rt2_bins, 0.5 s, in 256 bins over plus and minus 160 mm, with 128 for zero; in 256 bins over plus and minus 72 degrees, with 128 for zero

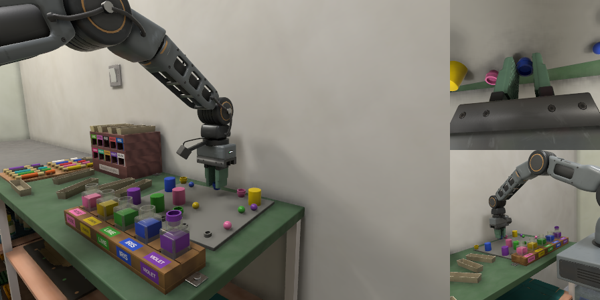R 649 15 45, 0 0 -100, 0 100 0, 22. Base. Camera 143 -418 250, 77 61 -18, 62 -78 -1

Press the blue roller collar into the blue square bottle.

0 52 105 158 128 128 126 254 128 128 128
